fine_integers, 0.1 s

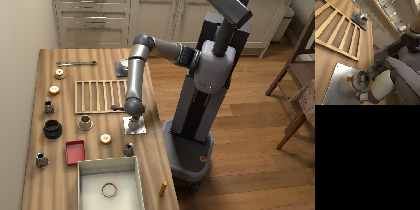R 423 -269 72, 0 0 -100, -100 6 0, 17, tips 15 19 91, 14 59 92, 5 36 62, -8 34 55. Base. Camera 1262 -54 1164, -65 -10 -75, -30 94 13
42339,-26905,7203,-21582,22807,-68,1654,1452,1877,9107,1405,5947,9172,527,3634,6227,-822,3394,5501,0,0,0

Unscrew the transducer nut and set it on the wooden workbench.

42443,-26835,7221,-13556,28344,-46,1640,1458,1914,9072,1399,5956,9138,528,3635,6238,-820,3394,5511,8,-3,2
